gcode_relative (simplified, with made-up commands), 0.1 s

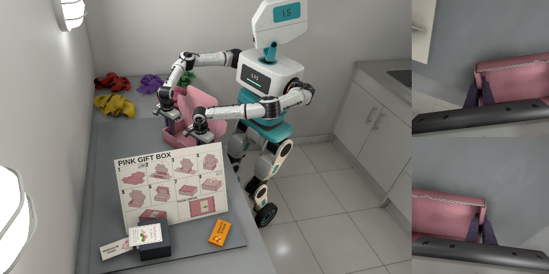R 561 -164 922, -10 -2 -99, 14 -99 0, 10. L 530 66 913, -11 -2 -99, 14 -99 0, 9. Base. Camera 1261 909 1932, -52 -58 -63, -78 63 6

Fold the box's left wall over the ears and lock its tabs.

T1 G91 G1 X-0.3 Y0.8 Z0.8 A-0.4 B-0.1 C0.0 S1.7
T2 G91 G1 X0.0 Y0.0 Z0.0 A0.0 B0.0 C0.0 S6.6
